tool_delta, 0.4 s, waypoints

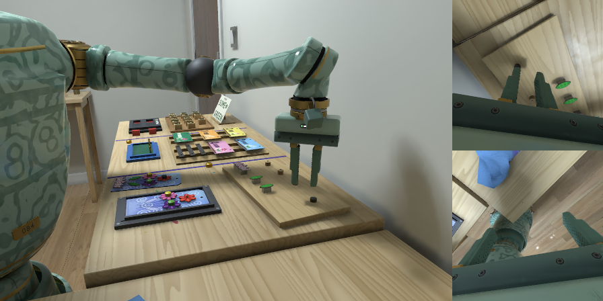R -258 78 232, 0 100 0, -30 0 -95, 110. L 141 242 568, -2 100 -1, -93 -1 37, 25. Base. Camera 1103, -1 31 95, 100 3 0

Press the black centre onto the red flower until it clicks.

R500500500 L495482510502499499500 B500500500
